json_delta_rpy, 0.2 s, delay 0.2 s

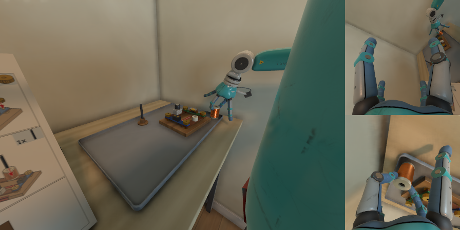R 294 -613 60, 35 -14 -93, 38 93 0, 32, tips 0 -22 123, 89 0 115, 0 24 122, -90 0 114. L 338 -20 424, 28 -96 -7, -92 -25 -29, 126, tips 0 73 123, 73 0 123, 0 -73 123, -73 0 123. Base. Head -51 24. Camera 134 -72 251, 57 -71 -41, -78 -62 0

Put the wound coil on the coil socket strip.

{"right": {"position": {"x": 6.5, "y": 27.5, "z": 27.8}, "rotation": {"roll": 0.2, "pitch": 0.6, "yaw": 9.1}, "grip": 0.14, "thumb": {"thumb_x": 0.0, "thumb_y": -3.6, "thumb_z": 1.4}, "middle": {"middle_x": 0.0, "middle_y": 3.8, "middle_z": 2.1}}}
